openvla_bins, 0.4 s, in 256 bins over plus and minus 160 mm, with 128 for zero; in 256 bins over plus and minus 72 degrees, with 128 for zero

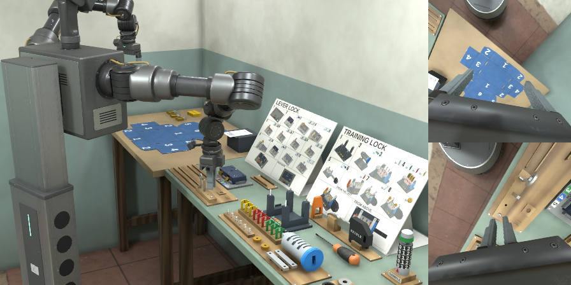R -9 150 1908, 0 95 31, 34 -29 89, 15. L -380 -327 2429, 0 95 31, -77 -20 61, 110. Base. Camera 1609, 0 -95 -31

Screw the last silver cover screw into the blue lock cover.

128 131 129 128 128 128 34 128 128 128 128 128 128 255 128 128 128
